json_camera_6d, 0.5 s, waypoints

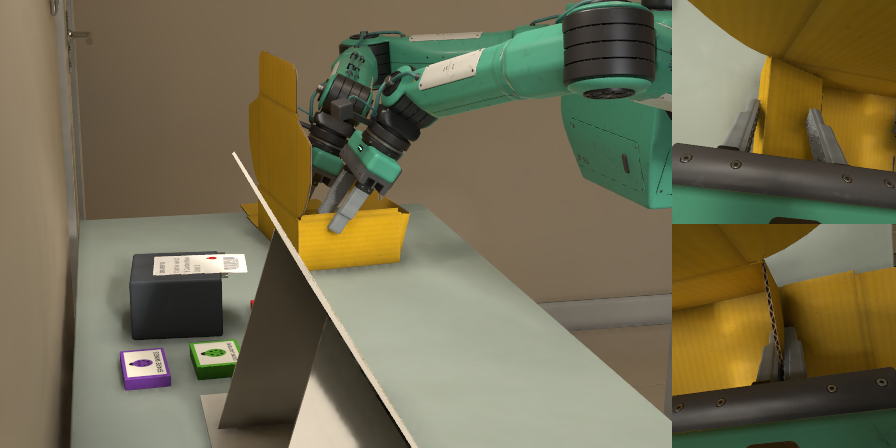R -72 -13 1841, -42 90 12, -28 -26 92, 3. L -5 -12 1628, -56 81 20, -25 -40 88, 49. Base. Camera 495, 0 -96 -26
{"right": {"position": [-0.072, -0.013, 1.841], "rotation": [-0.863, -0.354, -0.360, -0.282, -0.255, 0.925], "gripper": 0.003}, "left": {"position": [-0.005, -0.012, 1.628], "rotation": [-0.794, -0.440, -0.420, -0.249, -0.396, 0.884], "gripper": 0.049}, "base": [0.000, 0.000, 0.000]}

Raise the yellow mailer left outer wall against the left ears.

{"right": {"position": [-0.072, -0.012, 1.842], "rotation": [-0.864, -0.350, -0.363, -0.287, -0.253, 0.924], "gripper": 0.000}, "left": {"position": [0.001, -0.008, 1.614], "rotation": [-0.803, -0.353, -0.479, -0.253, -0.526, 0.812], "gripper": 0.048}, "base": [0.000, 0.000, 0.000]}
